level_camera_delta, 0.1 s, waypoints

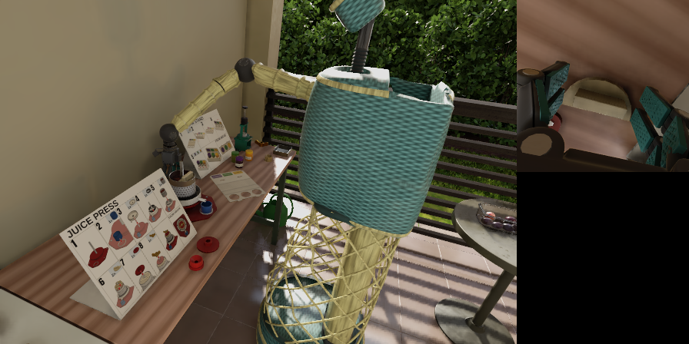R -374 737 1286, 0 100 -1, 21 1 98, 86. Base. Camera 774, 4 47 88, 100 -8 0

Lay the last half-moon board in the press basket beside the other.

R500500500500500500460 B500500500
